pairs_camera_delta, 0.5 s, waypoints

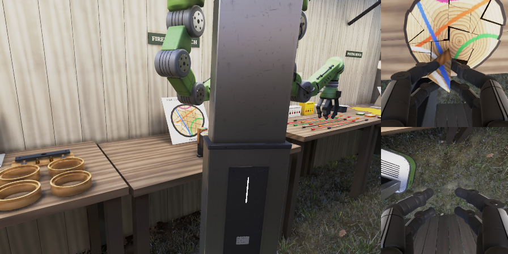R 714 -59 1254, -2 97 24, 89 -9 44, 33, tips 19 -25 147, 18 25 146, -18 25 147, -18 -25 146. L 170 -16 1286, -3 97 24, 89 -9 45, 15, tips 19 15 146, 18 -16 146, -18 -14 146, -18 15 146. Base. Camera 484, 2 -97 -25

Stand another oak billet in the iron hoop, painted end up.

R: position x=+0 y=+0 z=+0 grip=+1 thumb thumb_x=+0 thumb_y=+1 thumb_z=+0 index index_x=+0 index_y=+0 index_z=+0 middle middle_x=+0 middle_y=+0 middle_z=+0 ring ring_x=+0 ring_y=+0 ring_z=+0 | L: position x=-1 y=+43 z=+11 rotation rx=+0.1 ry=+0.0 rz=-0.1 grip=-15 thumb thumb_x=+0 thumb_y=-14 thumb_z=-6 index index_x=+0 index_y=+20 index_z=-9 middle middle_x=+0 middle_y=+20 middle_z=-9 ring ring_x=+0 ring_y=-21 ring_z=-9 | base forward=+0 left=+0 turn_left=+0.0
